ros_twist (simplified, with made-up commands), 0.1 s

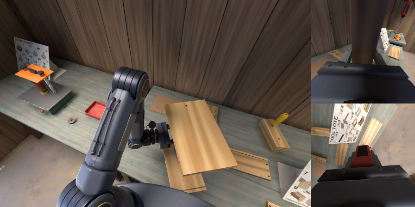R 228 -664 457, -1 0 -100, -94 -34 0, 42. L 412 -39 236, 36 -93 0, -93 -36 2, 60. Base. Head 12 49. Camera 49 16 840, 64 13 -76, 21 -98 0

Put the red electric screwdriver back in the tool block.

right_twist: {linear: {x: -0.004, y: -0.010, z: -0.005}, angular: {x: 0.00, y: 0.00, z: 0.00}}
right_gripper: {position: 0.032}
left_twist: {linear: {x: -0.002, y: -0.006, z: 0.000}, angular: {x: 0.00, y: 0.00, z: 0.00}}
left_gripper: {position: 0.050}
cmd_vel: {linear: {x: -0.035, y: -0.116}, angular: {z: 0.40}}
head: {pan: 0.00, tilt: 0.00}
